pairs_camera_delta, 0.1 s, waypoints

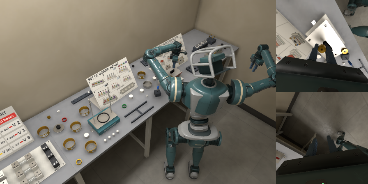R 1001 -203 1723, 0 70 71, 14 70 -70, 33. L 325 -237 1780, 0 71 71, -18 70 -70, 25. Base. Camera 2094, 0 -71 -71

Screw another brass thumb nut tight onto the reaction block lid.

R: position x=+0 y=+0 z=+0 rotation rx=+0.0 ry=+0.1 rz=+0.1 | L: position x=+11 y=-22 z=+29 rotation rx=+0.5 ry=-1.5 rz=-1.6 grip=-8 | base forward=+0 left=+0 turn_left=+0.0
